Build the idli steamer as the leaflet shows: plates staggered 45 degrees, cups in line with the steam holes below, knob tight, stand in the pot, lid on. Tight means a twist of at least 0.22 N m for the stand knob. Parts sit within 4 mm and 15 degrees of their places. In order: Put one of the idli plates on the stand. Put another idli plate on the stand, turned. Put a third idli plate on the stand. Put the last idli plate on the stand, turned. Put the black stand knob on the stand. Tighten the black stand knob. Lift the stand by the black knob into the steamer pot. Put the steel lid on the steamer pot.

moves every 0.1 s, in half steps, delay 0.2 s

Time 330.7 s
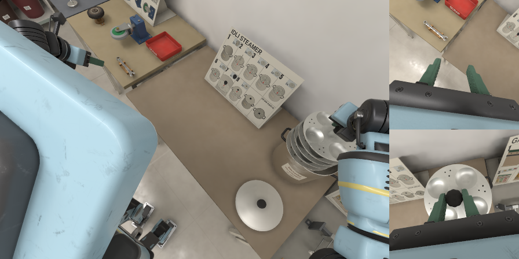C564 R622625312538587533566500425033e571598226 L418629382523582553592500460055e335613343

R505556498
R500574500
R498586499
R498592499
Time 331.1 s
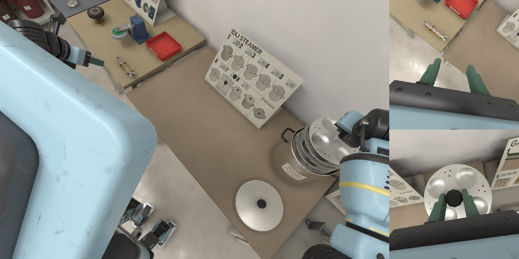C564 R626636312538586533566500425033e571603225 L418629382523582553592500460055e335613343

R498592499
R498590499
R498588499
R498574499
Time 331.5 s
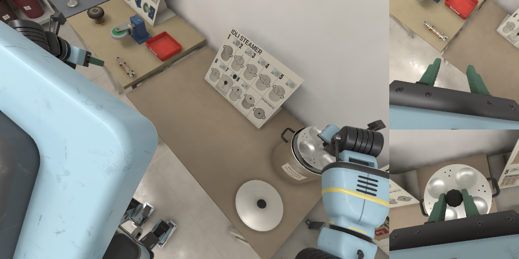C564 R626657312538586534567500425033e571612224 L418629382523582553592500460055e335613343

R498554499
R498524499
hold
hold
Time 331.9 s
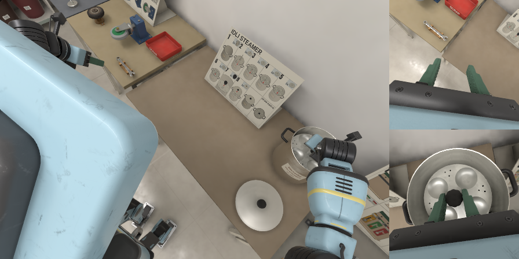C564 R626672312538586533566500425033e570618225 L418629382523582553592500460055e335613343

hold
hold
R498506499501500498500
R498514499
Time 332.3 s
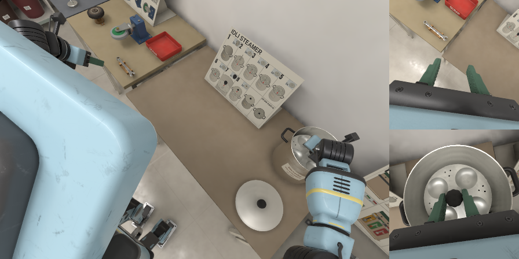C564 R626672312537587533566500425033e570618225 L418629382523582553592500460055e335613343

R499514497
R500510500500500500518
hold
R498502499
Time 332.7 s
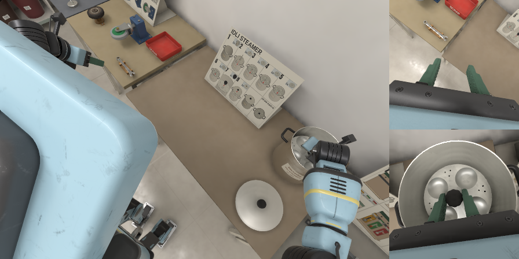C564 R626676312538586534566500425037e570619225 L418629382523582553592500460055e335613343

hold
hold
hold
hold
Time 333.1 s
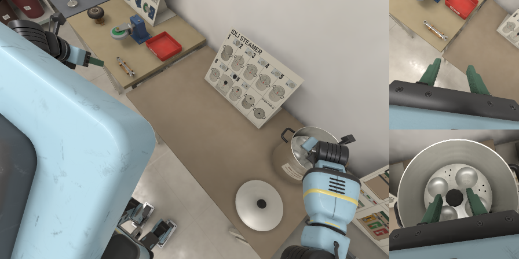C564 R626676312538586534566500425051e570619225 L418629382523582553592500460055e335613343

hold
hold
hold
R503498499
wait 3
